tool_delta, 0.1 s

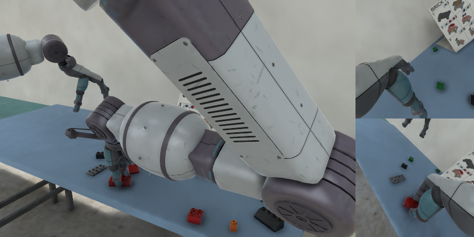R -178 420 719, 0 100 1, 4 -1 100, 12, tips 21 36 153, 23 82 154, 9 54 86. L -344 283 1049, -1 100 0, -64 -1 -77, 119, tips 21 14 152, 30 -130 154, 6 -130 154. Base. Camera 447, 0 31 95, 100 1 0

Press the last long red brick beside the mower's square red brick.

R500500500500500500488t502519495i503482495m500500496 L500500500t500500500 B500500500
